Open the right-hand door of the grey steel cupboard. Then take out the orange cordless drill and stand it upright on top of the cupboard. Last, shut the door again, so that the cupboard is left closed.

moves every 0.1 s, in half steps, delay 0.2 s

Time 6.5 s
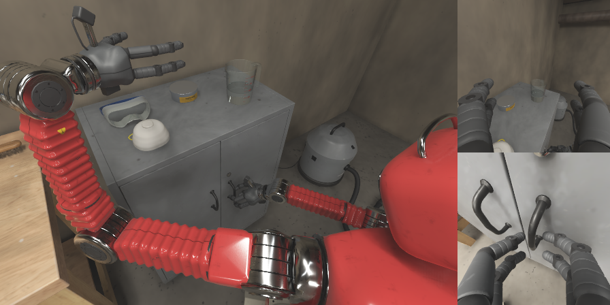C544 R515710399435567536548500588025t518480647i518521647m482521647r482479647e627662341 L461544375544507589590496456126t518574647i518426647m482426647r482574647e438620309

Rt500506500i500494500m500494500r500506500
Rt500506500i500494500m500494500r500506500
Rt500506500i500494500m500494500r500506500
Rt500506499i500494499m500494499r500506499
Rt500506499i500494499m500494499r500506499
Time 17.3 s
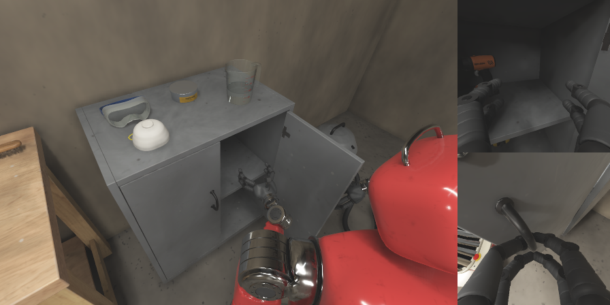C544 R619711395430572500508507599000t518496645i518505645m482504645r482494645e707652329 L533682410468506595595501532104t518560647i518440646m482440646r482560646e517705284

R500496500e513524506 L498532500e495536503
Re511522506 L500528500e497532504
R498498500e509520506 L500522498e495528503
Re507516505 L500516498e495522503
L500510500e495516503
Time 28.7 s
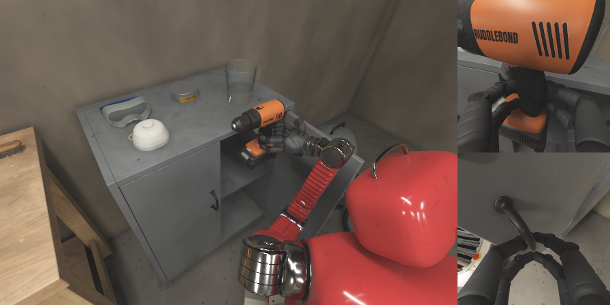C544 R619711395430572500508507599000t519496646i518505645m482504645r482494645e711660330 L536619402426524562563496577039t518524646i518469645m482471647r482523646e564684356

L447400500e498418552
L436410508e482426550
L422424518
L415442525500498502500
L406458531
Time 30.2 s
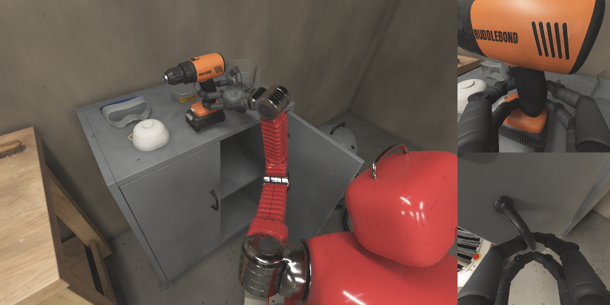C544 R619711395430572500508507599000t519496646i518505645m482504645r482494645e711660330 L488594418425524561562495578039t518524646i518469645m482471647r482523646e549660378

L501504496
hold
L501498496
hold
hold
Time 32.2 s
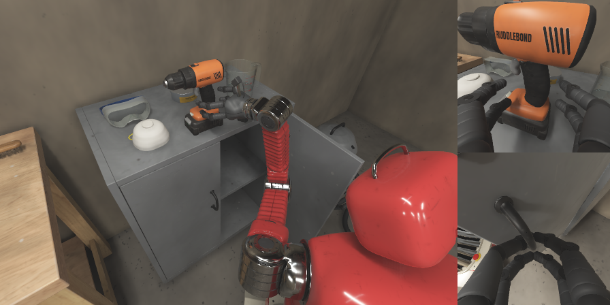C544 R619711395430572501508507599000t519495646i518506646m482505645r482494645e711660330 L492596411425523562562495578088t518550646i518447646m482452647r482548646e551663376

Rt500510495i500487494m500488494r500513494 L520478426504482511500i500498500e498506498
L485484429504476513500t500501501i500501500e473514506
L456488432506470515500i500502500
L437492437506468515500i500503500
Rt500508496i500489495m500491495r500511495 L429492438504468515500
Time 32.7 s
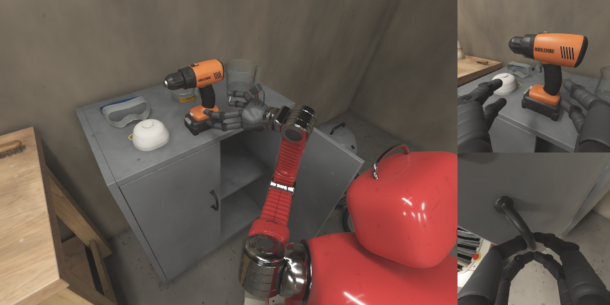C544 R619711395430572501508507599000t519495646i518506646m482505645r482494646e711660331 L495591391413513548548497588099t518556647i518441646m482444647r482556646e551664376

Rt500509496i500488495m500489495r500512495 L424494441503468517500
Ri500487494r500513494 L424496445503470517500
L419498446503470517500
Rt500510495m500488494 L418500446505470519500
Ri500486493m500487494r500514493 L415500448503470519500e401546474
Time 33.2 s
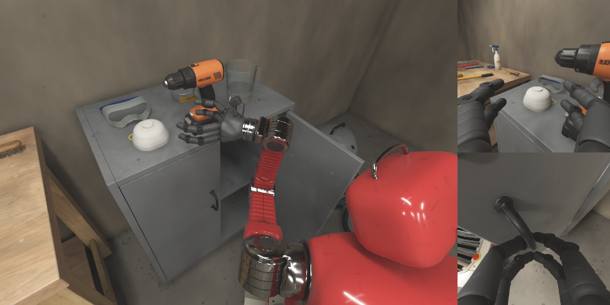C544 R619711395430572501508507599000t519495646i518506646m482505645r482494646e711660330 L477590376403499524524499597097t518556647i518443646m482444647r482556646e536670376

L413500449503470519500
Rt500511495i500485493r500515493 L415500452501472518500
Rt500511494i500485492m500486493 L416502454499474518500
Rr500516492 L427500462499478516500
Rt500513493i500483491m500484491r500517491 L440500468500482512500
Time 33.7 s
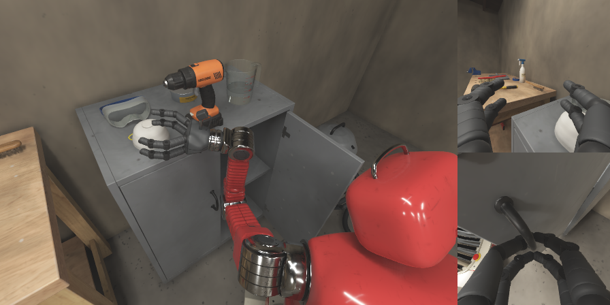C544 R619711395430572501508507599000t519495646i518506646m482505645r482494646e711660330 L453590362402481496496499600097t518556647i518444646m482444647r482556646e511681368

Rt500514493i500481490m500482490r500519490 L469500481501490508500
L491498492
Rm500482490r500520489
Rt500514492i500480489m500481490
Rt500515492r500521489
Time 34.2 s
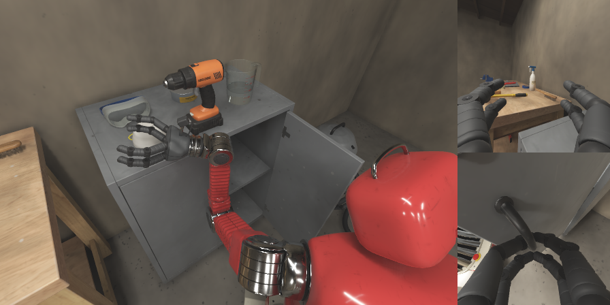C544 R619711395430572501508507599000t519495646i518506646m482505645r482494645e711660330 L443590356405473486486498599097t518556647i518444646m482444647r482556646e499687360

Ri500479488m500480489
Rr500522488 L498500498
Rt500516491i500478487m500479488 L498502498
Ri500477487r500523487
Rt500517491i500476486m500477487r500525486
Rt500518490i500475485m500477486r500525485
Rt500519489i500474484m500475485r500527484
R491496492t500521488i500472482m500473483r500529482
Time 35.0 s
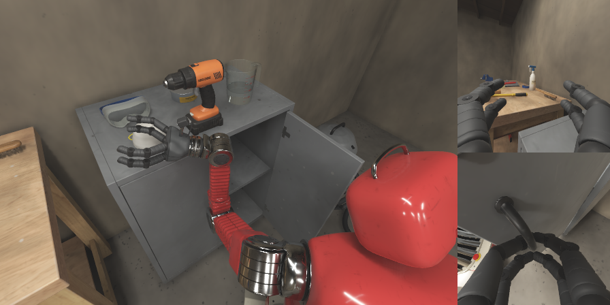C544 R619711395430572501508507599000t519495646i518506645m482504645r482494645e711660330 L443591356405473486486498599097t518556647i518444646m482444647r482556646e499688360

R475496480
R456496469t500517490i500476486m500478487r500524486
R445496463502502502500t500514492i500480489m500482490r500520489
R432498459504502503500m500481490r500521489 L500498500
R420498457504502503500t500510495i500485493m500487494r500515493
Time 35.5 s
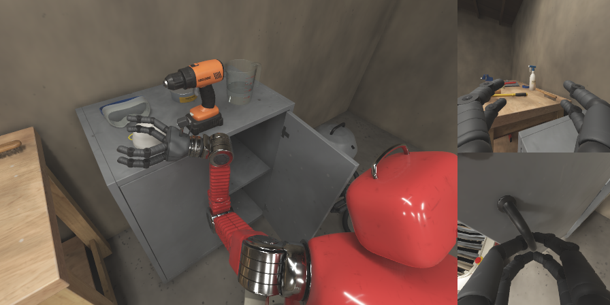C544 R611711389430571501508507599000t519496646i518506645m482504645r482494646e711661331 L443590356405473486486498599097t518556647i518444646m482444647r482556646e499688360

R409496459504504503500t500506497i500492496m500494497r500509496
R402496464504506501500t500505498i500493497m500495498r500508497e462514534
R400498470504506501500t500506497i500492496m500493497r500510496e451518541
R397498475504508503500t500508497i500490496m500492496r500512495e440526543
R397498483504508503500t500509496i500488495m500491496r500514494e432530542
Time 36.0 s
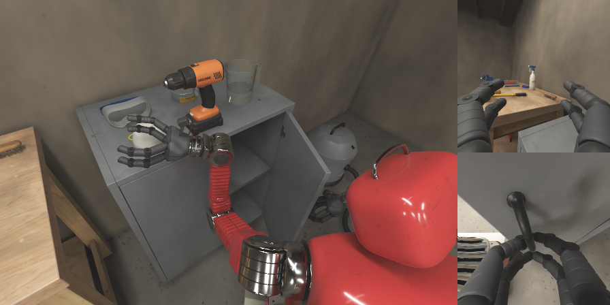C544 R590711379430571505512504599000t519495646i518506646m482504645r482492646e705664336 L443591356405473486486498599097t518556647i518444646m482444647r482556646e499688360

R396496491504510503500i500487494m500490495r500515493e423532540
R397496500504510503500t500510495i500486493m500489494r500516492
R399496508504510503500t499511494i500485492m500488493r500518491
R398496514504512501500t499512494i500484492m500486493r500519491
R401496521504514501500t500513493i500483491m500486492r500520490e405522525
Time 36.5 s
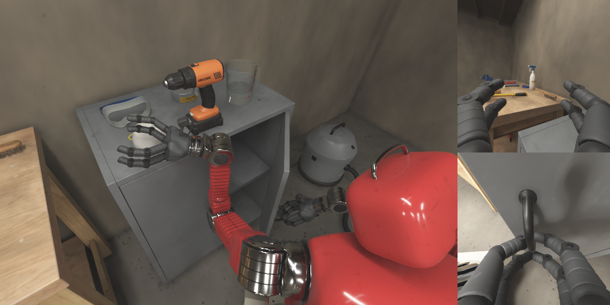C544 R562711376429569512519503598000t519495646i518506646m482503645r482492647e685672347 L443591356405473486486498599097t518556647i518444646m482444647r482556646e499688360

R406496529504514503500t500514493i500482490m500484492r500521489e407514522
R411496534502514502500t500515492i500480489m500483490r500522488
R419496538502514502500i500479489m500482490r500523488
R427496539504512503500t500516491i500478488m500481489r500524487
R439496537504512503500t500517490i500477487m500480488r500525486e432498505
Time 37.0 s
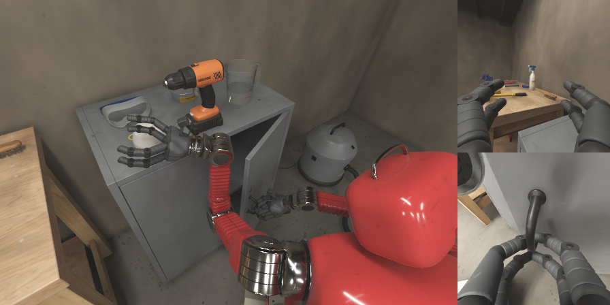C544 R535711384431568522532501595000t519495646i518505645m482503644r482492646e658677354 L443591356405473486486498599097t518556647i518444646m482444647r482556646e499688360

R450496534502512500500t499518490i500476486m500479487r500526485
R458496532502510500500t499519489i500475485m500478486r500527484
R463494528502508502500i500476486m500478487
R472496526502506502500t500521488i500473483m500476485r500529482
R478496523502506502500t500521487i500472482m500474483r500530481
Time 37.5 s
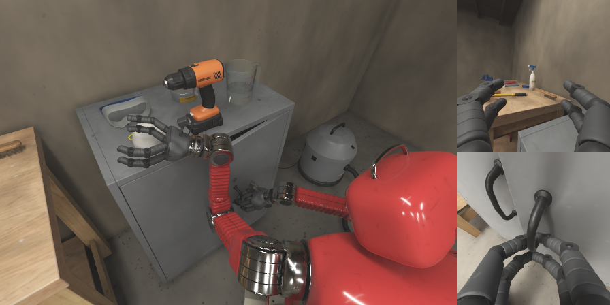C544 R519711394433568530541500591000t519495646i518505645m482503644r482493646e639677355 L443591356405473486486498599097t518556647i518444646m482444647r482556646e499688360

R481496519502506502500
R483496516502506502500
R485496516
R485496518502504502500m500475484
R483494519
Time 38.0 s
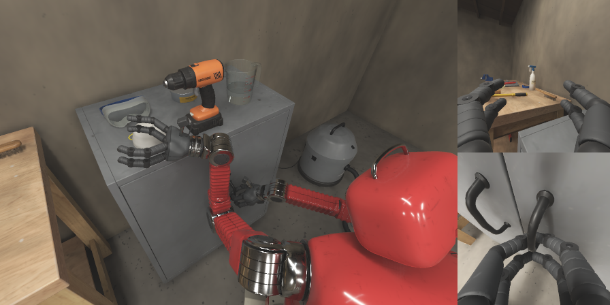C544 R514711399435567534546500589000t519495646i518505645m482503644r482493646e630676354 L443590356405473486486498599097t518556647i518444646m482444647r482556646e499688360

hold
R481494517m500476485
hold
hold
R489494508t499516490i500478486m500481489r500526485e498496502
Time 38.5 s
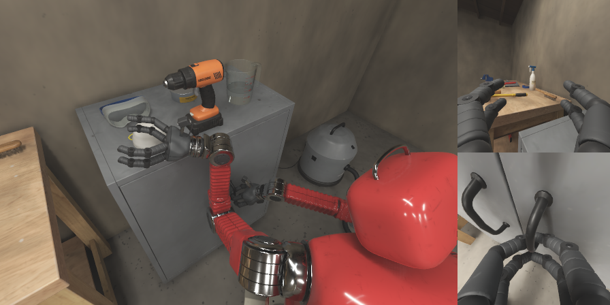C544 R514711399436569534547500588000t519495646i518505645m482502643r482492645e629676354 L443590356405473486486498599097t518556647i518444646m482444647r482556646e499688360

R493494503t499494499i500502498m500506501r500502498e504500501
R496494501t500470502i500532503m500535505r500471502
R496494501t500464502i500541503m500546504r500460501
R500500498t500466501i500539502r500459500
R505496495t500481499r500478499
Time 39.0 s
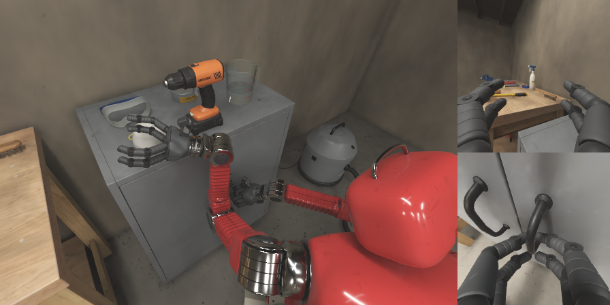C544 R513711400435567535547500588023t518478647i518518647m482518647r482481647e630675355 L443591356405473486486498599097t518556647i518444646m482444647r482556646e499688360

R519482493i500521499r500493499
R535466485i500520499
R549452473i500511499
R560444467i500501500
R569446464i500496501e567490509
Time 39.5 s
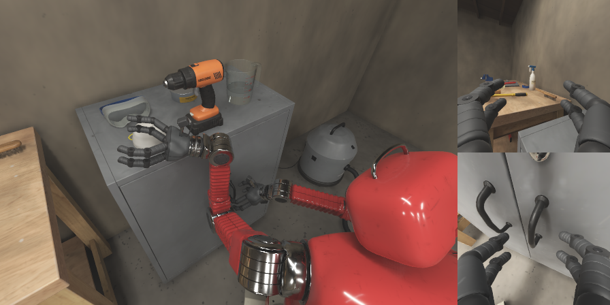C544 R518706397434566536548500588083t519452647i518551646m482548647r482451646e634676355 L443591356405473486486498599097t518556647i518444646m482444647r482556646e499688360

R571450463e570486507
R564460468i500497500
R551472474
R529484484i500499500
R507494493
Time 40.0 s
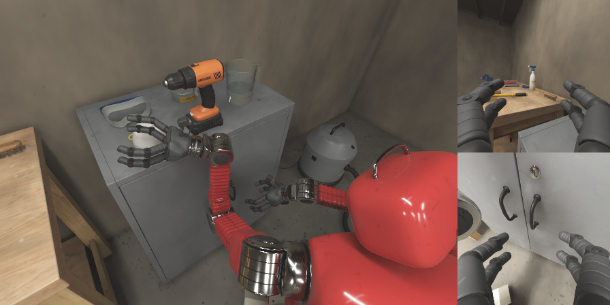C544 R536694388434566536548500588081t519452647i518549647m482548647r482451646e652674356 L443591356405473485486498599097t518556647i518444646m482444647r482556646e499688359

hold
hold
hold
hold
hold
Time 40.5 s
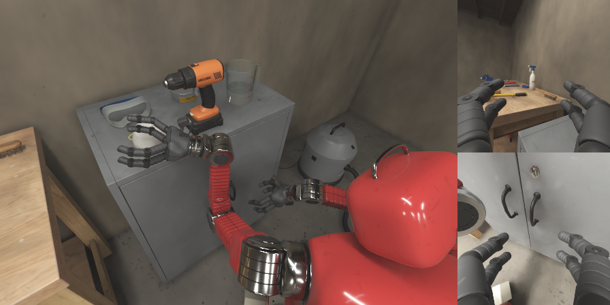C544 R538693387434566536547500588080t519452647i518548647m482548647r482451646e655674356 L443591356405473486486498599097t518556647i518444646m482444647r482556646e499688360

hold
hold
hold
hold
hold
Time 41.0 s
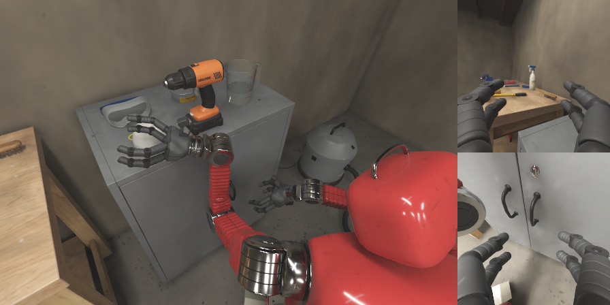C544 R538693387434566536547500588080t519452647i518548647m482548647r482451646e655674356 L443591356405473486486498599097t518556647i518444646m482444647r482556646e499688360

done
